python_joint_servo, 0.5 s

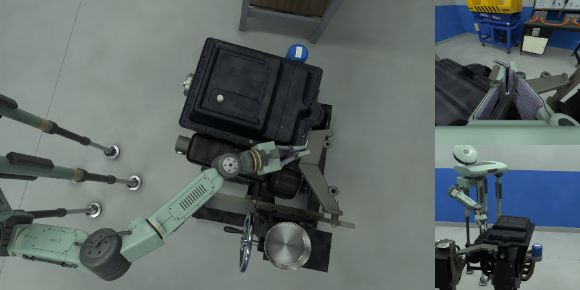R joints -45 114 -121 64 -132 28 87, 510 830 1019, 34 89 -31, 93 -36 0, 4. Torso joints 617. Camera 476 552 1885, -14 9 -99, 56 83 0
arm.servo_j([-0.781, 1.992, -2.116, 1.123, -2.306, 0.482, 1.512])
arm.gripper.move(0.004)
torso.move(0.617)

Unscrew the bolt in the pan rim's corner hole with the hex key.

arm.servo_j([-1.069, 1.863, -2.074, 0.801, -2.300, 1.031, 1.538])
arm.gripper.move(0.000)
